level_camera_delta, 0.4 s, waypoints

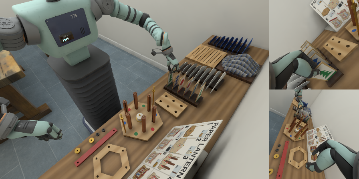R -289 399 172, 0 100 0, 100 0 8, 16, tips 13 20 104, 13 60 105, 5 36 62. L 191 551 641, -1 100 0, -71 0 70, 0, tips 13 -32 105, 17 -43 106, 3 -45 105. Base. Camera 689, -5 74 67, 100 7 0

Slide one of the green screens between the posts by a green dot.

R500500500t500499500i500500500m500500500 L500480500t501490497i499504498m500501499
